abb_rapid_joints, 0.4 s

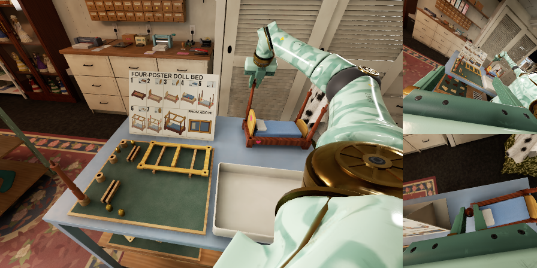R joints 84 86 -64 68 -139 99 5, 428 -731 239, 23 -31 -92, -81 -59 -1, 17. L joints -3 52 56 111 -81 104 -55, 353 405 369, 49 -86 -14, -78 -51 36, 110. Torso joints 319. Base. Head -48 40. Camera 130 -63 545, 51 -57 -64, -74 -67 0
T_ROB_R: MoveAbsJ [84.1,85.9,-64.1,68.4,-138.5,98.8,5.0], vmax, fine, tool0;
T_ROB_R: g_MoveTo 17.4;
T_ROB_L: MoveAbsJ [-3.2,51.6,55.5,111.3,-80.5,103.8,-54.6], vmax, fine, tool0;
T_ROB_L: g_MoveTo 110.0;
Set_torso [319.0];
Set_base [0.0,0.0,0.0];
Set_head [-48.0,39.9];

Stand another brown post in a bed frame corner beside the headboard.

T_ROB_R: MoveAbsJ [82.8,86.3,-64.5,68.8,-136.9,96.7,6.4], vmax, fine, tool0;
T_ROB_R: g_MoveTo 0.1;
Set_base [-0.1,-0.2,0.0];
